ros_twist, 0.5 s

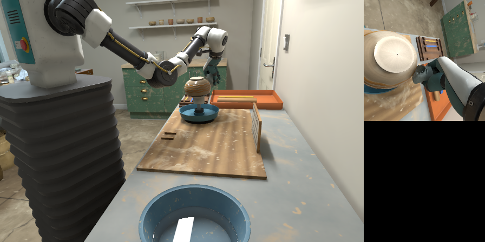R 573 -334 170, 13 -27 -95, 40 90 -20, 0, tips 15 47 121, 23 59 125, 4 56 125, -13 51 122, -28 54 109. Base. Camera -405 -890 412, 73 58 -36, 60 -80 -5

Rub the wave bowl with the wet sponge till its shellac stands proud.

twist: {linear: {x: -0.002, y: 0.022, z: 0.005}, angular: {x: -0.01, y: -0.03, z: 0.10}}
gripper: {position: 0.000}
thumb: {thumb_x: 0.000, thumb_y: 0.000, thumb_z: 0.000}
index: {index_x: 0.000, index_y: 0.000, index_z: 0.000}
middle: {middle_x: 0.000, middle_y: 0.000, middle_z: 0.000}
ring: {ring_x: 0.000, ring_y: 0.000, ring_z: 0.000}
little: {little_x: 0.000, little_y: 0.000, little_z: 0.000}
cmd_vel: {linear: {x: 0.000, y: 0.000}, angular: {z: -0.001}}
